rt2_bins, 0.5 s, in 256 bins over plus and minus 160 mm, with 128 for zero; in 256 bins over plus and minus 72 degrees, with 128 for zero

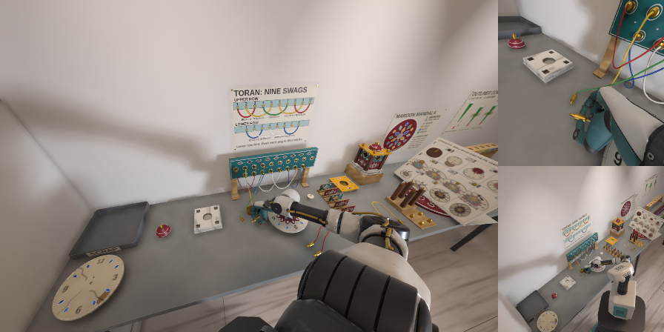R 387 -444 37, 3 42 -91, 98 -17 -5, 1, tips 17 34 106, 18 57 108, 6 44 66, -10 40 59, -21 39 54. Base. Head -45 35. Camera 55 -69 717, 58 -58 -58, -71 -71 0

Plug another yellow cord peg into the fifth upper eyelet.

0 127 94 164 132 161 80 255 128 129 128 128 127 128 128 129 126 128 129 126 128 129 126 128 128 128 128 128
